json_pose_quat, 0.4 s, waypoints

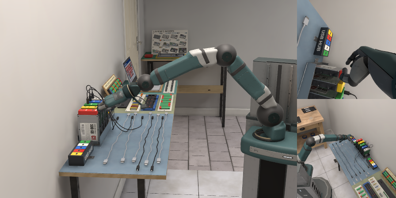R 422 -650 179, -14 -74 -66, 95 -30 13, 6, tips 18 32 106, 18 62 108, 6 44 75. Base. Camera 1588 312 681, -81 -50 -29, -52 85 -2
{"arm": {"position": [0.422, -0.650, 0.179], "rotation": [0.291, 0.750, 0.516, -0.294], "gripper": 0.006, "thumb": [0.018, 0.032, 0.106], "index": [0.018, 0.062, 0.108], "middle": [0.006, 0.044, 0.075]}, "base": [0.000, 0.000, 0.000]}

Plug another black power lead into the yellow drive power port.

{"arm": {"position": [0.464, -0.562, 0.150], "rotation": [0.183, 0.866, 0.451, -0.113]}, "base": [0.000, 0.000, 0.001]}
